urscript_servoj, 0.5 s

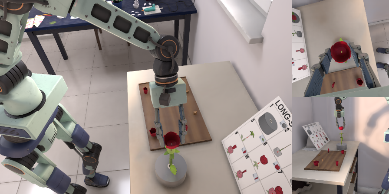R joints 8 34 19 95 -43 55 -77, 586 -59 1051, 14 -39 -91, -94 -34 0, 50. Torso joints 433. Base. Camera 624 -424 1629, -19 66 -73, 98 20 -8
servoj([0.1471, 0.5914, 0.3306, 1.6587, -0.7510, 0.9685, -1.3391])
rq_move(163)
set_torso([0.433])
set_base([0.000, 0.000, 0.0000])

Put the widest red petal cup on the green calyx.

servoj([0.1470, 0.6036, 0.3257, 1.6736, -0.7621, 0.9366, -1.3283])
rq_move(173)
